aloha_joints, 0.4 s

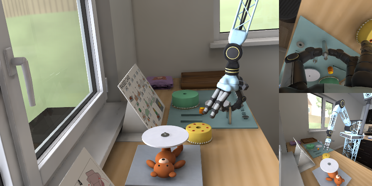R joints -15 38 1 126 5 13 -41, 564 149 856, 4 4 -100, 63 78 6, 12, tips 0 -20 157, 30 113 166, 0 15 160, -30 112 168. Torso joints 557. Camera 235 1447 1398, 51 -81 -31, -86 -51 -9
[-0.256, 0.664, 0.017, 2.194, 0.094, 0.234, -0.712, 0.08, 0.000, -0.020, 0.157, 0.030, 0.113, 0.166, 0.000, 0.015, 0.160, -0.030, 0.112, 0.168, 0.557]

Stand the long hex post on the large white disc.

[-0.256, 0.658, 0.016, 2.197, 0.094, 0.238, -0.712, 0.00, 0.000, -0.014, 0.154, 0.030, 0.100, 0.174, 0.000, 0.006, 0.154, -0.030, 0.109, 0.170, 0.557]
